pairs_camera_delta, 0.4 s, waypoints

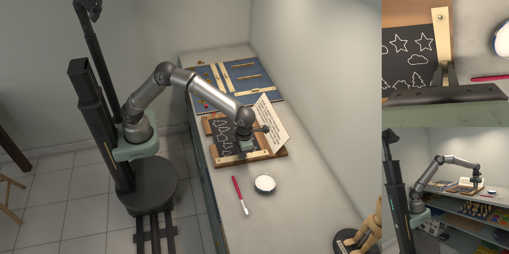R 220 119 1225, 8 70 71, 16 69 -70, 11. Base. Camera 1010, -8 -70 -71

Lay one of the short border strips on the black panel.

position x=+0 y=+2 z=+2 rotation rx=-0.5 ry=+0.2 rz=-0.1 grip=+25 | base forward=+0 left=+0 turn_left=+0.0
